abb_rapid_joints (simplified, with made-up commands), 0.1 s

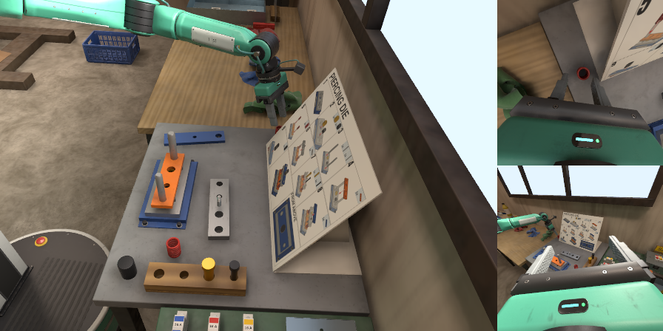R joints -14 61 41 142 -89 45 -7, 451 -311 412, 77 62 -15, 63 -77 11, 110. L joints 69 35 -67 55 -107 68 -9, 815 339 70, 30 -15 -94, -43 -90 0, 46. Torso joints 692. Camera 785 -515 671, -4 72 -69, 99 11 5
T_ROB_R: MoveAbsJ [-14.0,61.3,40.9,142.0,-89.0,45.2,-7.0], v10, fine, tool0;
T_ROB_R: g_MoveTo 110.0;
T_ROB_L: MoveAbsJ [68.8,34.6,-67.3,55.1,-106.9,68.5,-8.8], v10, fine, tool0;
T_ROB_L: g_MoveTo 45.7;
Set_torso [692.0];

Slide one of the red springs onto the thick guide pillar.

T_ROB_L: MoveAbsJ [68.8,33.4,-67.5,53.7,-107.3,68.0,-8.4], v60, fine, tool0;
